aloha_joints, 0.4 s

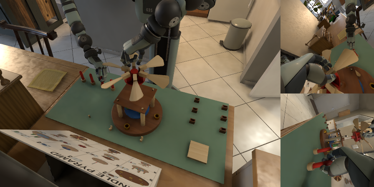R joints 102 65 44 118 0 3 -130, 471 -175 62, 45 11 -89, 26 94 24, 6, tips 12 30 104, 20 50 106, 6 48 105, -9 36 47. L joints 144 -7 -5 88 -49 -25 -26, 537 42 274, -4 -4 -100, -46 89 -2, 19, tips 12 -23 105, 20 -55 105, 5 -56 105, -8 -34 55. Torso joints 729. Base. Camera 968 244 646, -61 -25 -75, -36 93 -2
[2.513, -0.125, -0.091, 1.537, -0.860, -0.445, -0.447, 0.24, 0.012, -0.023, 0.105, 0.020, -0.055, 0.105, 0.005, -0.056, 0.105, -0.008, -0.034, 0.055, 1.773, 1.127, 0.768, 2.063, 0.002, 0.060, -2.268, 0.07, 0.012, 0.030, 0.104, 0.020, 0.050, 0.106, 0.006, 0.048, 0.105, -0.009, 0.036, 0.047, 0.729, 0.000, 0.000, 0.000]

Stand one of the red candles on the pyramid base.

[2.485, -0.021, -0.130, 1.394, -0.856, -0.561, -0.393, 0.28, 0.012, -0.021, 0.105, 0.019, -0.056, 0.105, 0.005, -0.057, 0.105, -0.008, -0.034, 0.055, 1.910, 1.037, 0.813, 1.997, 0.138, -0.134, -2.185, 0.00, 0.015, 0.043, 0.101, 0.018, 0.043, 0.103, 0.005, 0.044, 0.103, -0.009, 0.035, 0.047, 0.729, 0.000, 0.000, 0.000]
